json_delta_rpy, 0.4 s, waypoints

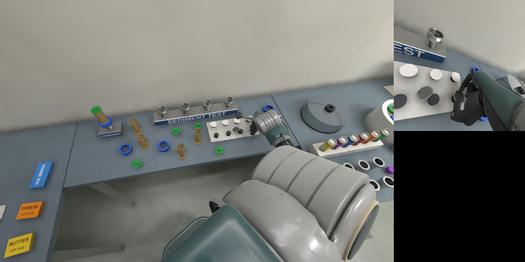R 291 -536 28, 1 0 -100, 54 -84 1, 15, tips 17 25 107, 18 67 108, 6 43 71, -10 40 63, -21 39 57. Base. Head -38 58. Camera 105 -48 709, 42 -33 -84, -62 -78 0

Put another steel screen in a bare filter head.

{"arm": {"position": {"x": 51.0, "y": 24.2, "z": 52.7}, "rotation": {"roll": 0.1, "pitch": -0.1, "yaw": 2.3}, "grip": 0.13, "thumb": {"thumb_x": -1.0, "thumb_y": 1.0, "thumb_z": -1.0}, "index": {"index_x": 0.0, "index_y": -4.0, "index_z": -1.0}, "middle": {"middle_x": 0.0, "middle_y": 0.0, "middle_z": -4.1}, "ring": {"ring_x": 0.0, "ring_y": 1.0, "ring_z": -2.9}, "little": {"little_x": -0.1, "little_y": 1.0, "little_z": -2.5}}, "base": {"forward": -0.1, "left": 0.1, "turn_left": 0.0}}
